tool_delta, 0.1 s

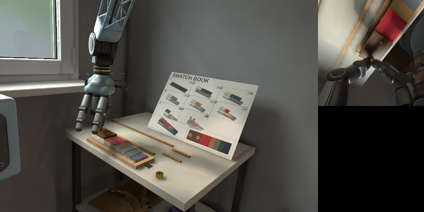R -201 272 806, -1 100 0, -20 -1 -98, 0, tips 0 -11 176, 30 101 174, 0 11 179, -30 100 175. Camera 1158, 2 24 97, 100 -9 0

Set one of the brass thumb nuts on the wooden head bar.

R500500504500500500501t500519491i500500500m500471484r500500500
